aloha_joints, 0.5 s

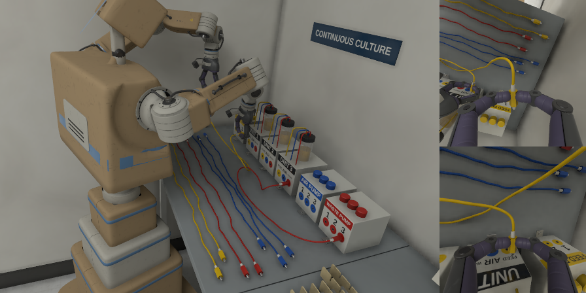R joints 109 -1 -119 60 -54 29 90, 517 -48 75, 10 26 -96, 33 90 27, 5, tips 0 -11 130, 0 10 131. L joints 134 -10 -133 58 -71 60 62, 464 107 226, 0 0 -100, 0 100 0, 5, tips 0 12 129, 0 -10 130. Torso joints 422. Base. Camera -362 -885 635, 60 66 -46, 76 -65 7
[2.336, -0.169, -2.315, 1.017, -1.246, 1.041, 1.078, 0.04, 0.000, 0.012, 0.129, 0.000, -0.010, 0.130, 1.899, -0.017, -2.080, 1.045, -0.942, 0.513, 1.573, 0.04, 0.000, -0.011, 0.130, 0.000, 0.010, 0.131, 0.422, 0.000, 0.000, 0.000]

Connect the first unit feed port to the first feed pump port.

[2.336, -0.169, -2.315, 1.017, -1.246, 1.041, 1.078, 0.00, 0.000, -0.008, 0.114, 0.000, 0.021, 0.097, 1.817, -0.033, -2.109, 0.971, -0.900, 0.498, 1.542, 0.00, 0.000, 0.012, 0.111, 0.000, -0.023, 0.097, 0.421, 0.000, 0.000, 0.000]
